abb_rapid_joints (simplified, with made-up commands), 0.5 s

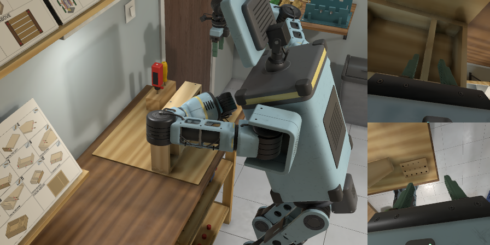R joints 144 72 -105 106 -77 101 -146, 436 -418 293, 0 0 -100, -1 -100 0, 70. L joints 113 15 -101 136 -138 105 -63, 403 33 178, 72 -1 -70, 2 100 0, 45. Torso joints 438. Base. Camera -159 1442 1281, 31 -75 -58, -92 -38 0
T_ROB_R: MoveAbsJ [144.4,71.9,-105.5,105.5,-77.0,101.3,-145.8], v10, fine, tool0;
T_ROB_R: g_MoveTo 69.8;
T_ROB_L: MoveAbsJ [113.2,15.4,-100.7,135.5,-137.6,105.3,-63.2], v10, fine, tool0;
T_ROB_L: g_MoveTo 45.0;
Set_torso [437.7];
Set_base [0.0,0.0,0.0];

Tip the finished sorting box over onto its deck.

T_ROB_R: MoveAbsJ [144.7,71.9,-105.3,105.5,-76.9,101.5,-145.8], v10, fine, tool0;
T_ROB_L: MoveAbsJ [116.8,17.0,-104.2,129.9,-137.7,96.8,-65.8], v80, fine, tool0;
Set_torso [436.5];
Set_base [0.2,0.1,0.0];
